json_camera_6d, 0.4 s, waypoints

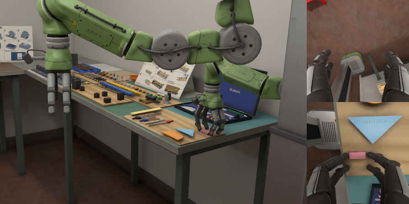R 214 105 1451, -3 96 26, -58 -23 78, 45, tips 18 -30 146, 18 30 147, -18 30 146, -18 -30 146. L -250 2 1018, -2 96 26, -18 -26 95, 126, tips 18 74 147, 18 -74 147, -18 -74 147, -18 74 147. Base. Camera 495, 3 -96 -26
{"right": {"position": [0.214, 0.105, 1.451], "rotation": [-0.812, 0.129, -0.569, -0.583, -0.229, 0.780], "gripper": 0.045, "thumb": [0.018, -0.030, 0.146], "index": [0.018, 0.030, 0.147], "middle": [-0.018, 0.030, 0.146], "ring": [-0.018, -0.030, 0.146]}, "left": {"position": [-0.250, 0.002, 1.018], "rotation": [-0.982, 0.028, -0.184, -0.185, -0.262, 0.947], "gripper": 0.126, "thumb": [0.018, 0.074, 0.147], "index": [0.018, -0.074, 0.147], "middle": [-0.018, -0.074, 0.147], "ring": [-0.018, 0.074, 0.147]}, "base": [0.000, 0.000, 0.000]}

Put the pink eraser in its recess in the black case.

{"right": {"position": [0.215, 0.105, 1.452], "rotation": [-0.812, 0.129, -0.569, -0.583, -0.229, 0.780], "gripper": 0.023, "thumb": [0.018, -0.024, 0.146], "index": [0.018, 0.022, 0.145], "middle": [-0.018, 0.023, 0.146], "ring": [-0.018, -0.023, 0.146]}, "left": {"position": [-0.250, 0.002, 1.018], "rotation": [-0.983, 0.028, -0.184, -0.185, -0.262, 0.947], "gripper": 0.126, "thumb": [0.018, 0.074, 0.147], "index": [0.018, -0.074, 0.147], "middle": [-0.018, -0.074, 0.147], "ring": [-0.018, 0.074, 0.147]}, "base": [0.000, 0.000, 0.000]}
